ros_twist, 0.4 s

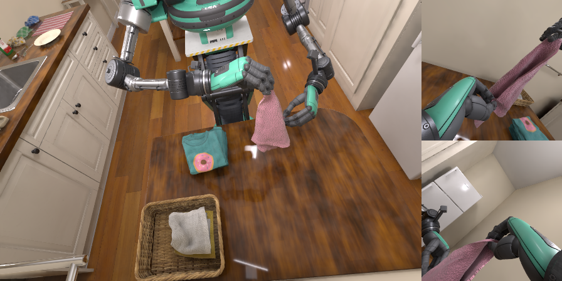R 458 105 1176, 23 75 -62, -8 65 76, 0, tips 15 49 121, 23 57 126, 3 56 126, -13 48 122, -28 51 109. L 422 175 984, 18 -91 -38, -98 -14 -12, 0, tips 16 -46 121, 17 -57 125, 4 -54 124, -12 -52 121, -27 -53 109. Base. Camera 853 16 1556, -56 -13 -82, 7 98 -20

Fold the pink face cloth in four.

right_twist: {linear: {x: 0.001, y: 0.004, z: -0.004}, angular: {x: -0.17, y: 0.26, z: -0.06}}
right_gripper: {position: 0.000}
right_thumb: {thumb_x: 0.000, thumb_y: 0.000, thumb_z: 0.000}
right_index: {index_x: 0.000, index_y: 0.000, index_z: 0.000}
right_middle: {middle_x: 0.000, middle_y: 0.000, middle_z: 0.000}
right_ring: {ring_x: 0.000, ring_y: 0.000, ring_z: 0.000}
right_little: {little_x: 0.000, little_y: 0.000, little_z: 0.000}
left_twist: {linear: {x: 0.007, y: 0.060, z: 0.022}, angular: {x: 0.29, y: -0.05, z: -0.05}}
left_gripper: {position: 0.000}
left_thumb: {thumb_x: 0.000, thumb_y: -0.003, thumb_z: 0.001}
left_index: {index_x: 0.000, index_y: 0.000, index_z: 0.000}
left_middle: {middle_x: 0.000, middle_y: 0.000, middle_z: 0.000}
left_ring: {ring_x: 0.000, ring_y: 0.004, ring_z: 0.000}
left_little: {little_x: 0.000, little_y: 0.000, little_z: 0.000}
cmd_vel: {linear: {x: 0.000, y: 0.000}, angular: {z: 0.000}}
